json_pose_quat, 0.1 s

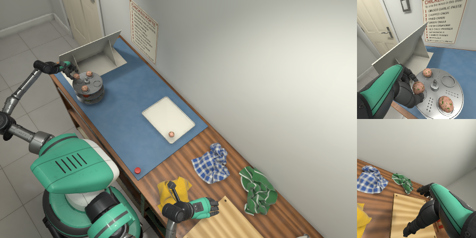R 378 -387 304, 21 -11 -97, 88 -41 24, 96, tips 15 -12 123, 21 106 124, 4 106 125, -13 107 122, -28 104 102. L 349 630 194, 31 -30 -90, -71 -71 0, 19, tips 16 -24 124, 15 -70 125, 7 -45 63, -10 -43 56, -22 -42 50. Base. Camera 67 -382 1354, 42 31 -85, 74 -66 13
{"right": {"position": [0.378, -0.387, 0.304], "rotation": [0.102, 0.837, 0.534, 0.062], "gripper": 0.096, "thumb": [0.015, -0.012, 0.123], "index": [0.021, 0.106, 0.124], "middle": [0.004, 0.106, 0.125], "ring": [-0.013, 0.107, 0.122], "little": [-0.028, 0.104, 0.102]}, "left": {"position": [0.349, 0.630, 0.194], "rotation": [0.083, 0.901, -0.374, 0.205], "gripper": 0.019, "thumb": [0.016, -0.024, 0.124], "index": [0.015, -0.070, 0.125], "middle": [0.007, -0.045, 0.063], "ring": [-0.010, -0.043, 0.056], "little": [-0.022, -0.042, 0.050]}, "base": [0.000, 0.000, 0.000]}

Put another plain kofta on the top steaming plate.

{"left": {"position": [0.348, 0.631, 0.186], "gripper": 0.004, "thumb": [0.016, -0.032, 0.123], "index": [0.016, -0.062, 0.124], "little": [-0.021, -0.041, 0.051]}}
